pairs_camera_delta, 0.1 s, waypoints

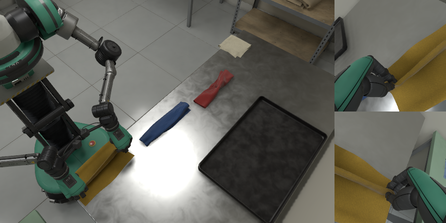R -341 300 1010, -15 44 88, 72 66 -21, 0, tips 16 47 121, 22 57 126, 4 53 124, -12 50 121, -27 52 110. L -209 161 1106, -16 45 88, -72 -67 21, 0, tips 12 -45 124, 22 -50 125, 5 -52 127, -13 -47 122, -28 -48 109. Base. Camera 1042, 0 -57 -82

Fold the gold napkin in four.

R: position x=+3 y=+11 z=+9 rotation rx=+0.5 ry=-0.4 rz=+0.3 thumb thumb_x=+3 thumb_y=+18 thumb_z=-9 index index_x=-2 index_y=-17 index_z=-7 middle middle_x=+0 middle_y=-4 middle_z=-2 ring ring_x=+0 ring_y=+1 ring_z=+0 little little_x=+0 little_y=+1 little_z=+0 | L: position x=+5 y=+10 z=+9 rotation rx=+0.5 ry=-0.4 rz=+0.3 thumb thumb_x=+7 thumb_y=-27 thumb_z=-13 index index_x=-3 index_y=+17 index_z=-8 middle middle_x=+0 middle_y=+11 middle_z=-6 ring ring_x=+0 ring_y=+0 ring_z=+0 little little_x=+0 little_y=+0 little_z=+0 | base forward=+0 left=+0 turn_left=+0.0
